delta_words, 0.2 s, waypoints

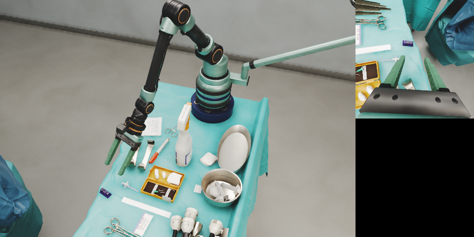R -217 929 738, -45 77 -44, -78 -10 62, 52. Camera 984, -1 69 72, 100 1 0

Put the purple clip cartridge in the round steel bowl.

R left 8 up 3 near 31 tipnear 1 ccw 1 tipleft 1 close 3
